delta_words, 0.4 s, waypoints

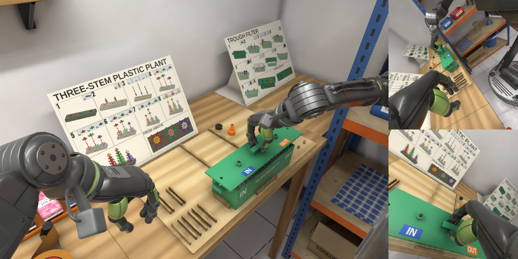R 177 483 573, 1 100 1, -53 0 85, 11, tips 11 31 124, 24 55 126, 6 58 125, -10 43 56, -22 42 51. L -101 412 285, 1 100 0, -73 0 -68, 20, tips 15 -30 124, 24 -64 126, 6 -65 126, -10 -40 66, -21 -39 60. Base. Camera 614, 0 60 80, 100 0 0

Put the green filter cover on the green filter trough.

R down 5 tipaway 0 close 11t502513497i499495498m500493497r500499500l500500500 L right 0 tipaway 0 close 1t500500500i500501500m500500500r500500500l500500500 B500500500
